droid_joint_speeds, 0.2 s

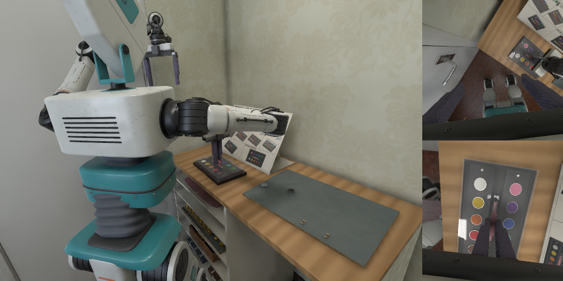R joints 70 49 -74 114 -102 95 18, 411 -209 51, 0 0 -100, 69 -72 0, 12. L joints 135 6 -99 57 -49 111 -125, 438 37 436, 0 0 -100, 0 -100 0, 128. Torso joints 350. Base. Camera -470 -430 480, 91 26 -33, 25 -97 -7

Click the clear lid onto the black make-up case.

[0.06, 0.02, 0.05, 0.08, 0.05, 0.06, 0.05, 0.72, 0.02, 0.03, 0.01, 0.06, 0.01, -0.01, 0.03, 0.00, 0.000, 0.000, 0.000, 0.00]
